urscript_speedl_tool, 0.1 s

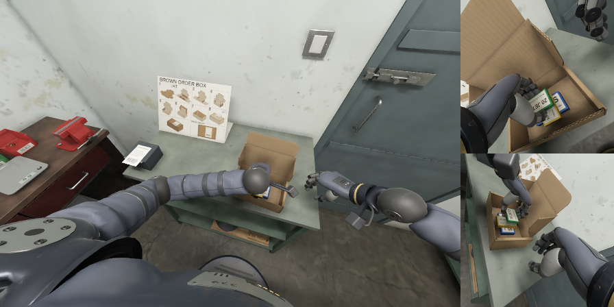R 292 502 243, -9 98 15, -47 -18 87, 24, tips 15 27 124, 21 66 125, 4 66 125, -12 67 121, -27 69 109. L 126 556 312, 2 100 5, -38 5 -92, 40, tips 16 -21 124, 21 -76 125, 4 -76 125, -12 -77 121, -27 -73 109. Base. Head 15 50. Camera 1474, 0 77 64, 100 0 0

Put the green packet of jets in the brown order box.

speedl(in_tool([0.000, 0.000, 0.000, 0.00, 0.00, 0.00]), a=5) # right
rq_move(191) # right
set_thumb([0.000, 0.000, 0.000]) # right
set_index([0.000, 0.000, 0.000]) # right
set_middle([0.000, 0.000, 0.000]) # right
set_ring([0.000, 0.000, 0.000]) # right
set_little([0.000, 0.000, 0.000]) # right
speedl(in_tool([0.002, -0.005, 0.107, 0.00, 0.00, 0.00]), a=5) # left
rq_move(187) # left
set_thumb([0.000, 0.000, 0.000]) # left
set_index([0.000, 0.000, 0.000]) # left
set_middle([0.000, 0.000, 0.000]) # left
set_ring([0.000, 0.000, 0.000]) # left
set_little([0.000, 0.000, 0.000]) # left
set_base([0.000, 0.000, 0.00])
set_head([0.00, 0.00])
